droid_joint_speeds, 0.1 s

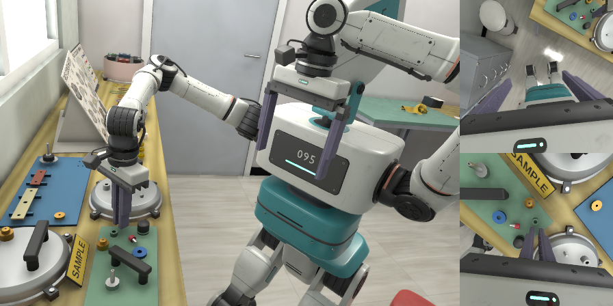R joints 121 48 -121 98 -71 80 -142, 476 -270 835, 0 0 -100, 8 -100 0, 11. L joints 151 17 -102 89 -32 99 -109, 303 36 1103, 0 0 -100, 0 -100 0, 128. Torso joints 210. Base. Camera 839 306 1360, -72 -56 -42, -66 73 16

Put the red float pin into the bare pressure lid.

[-0.04, -0.17, 0.03, -0.33, 0.26, 0.22, 0.29, 0.84, 0.00, -0.01, 0.00, 0.00, 0.00, 0.00, 0.00, 0.00, 0.000, 0.000, 0.000, 0.00]
